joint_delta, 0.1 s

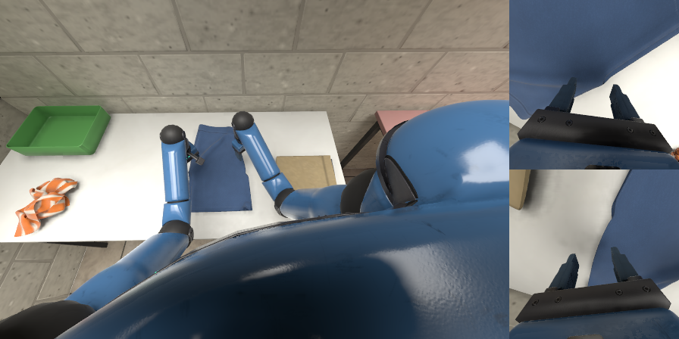R joints -9 14 102 -2 -113 -12, 516 -150 80, 7 -2 -100, -36 93 -4, 61. L joints -16 21 93 -3 -110 41, 546 95 80, 6 3 -100, -44 90 -1, 62. Torso joints 674. Base. Head -22 63. Camera 89 -24 779, 42 -17 -89, -38 -93 0

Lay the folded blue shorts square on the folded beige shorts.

R494493502509497425500 L504511476501506575500 B500500500
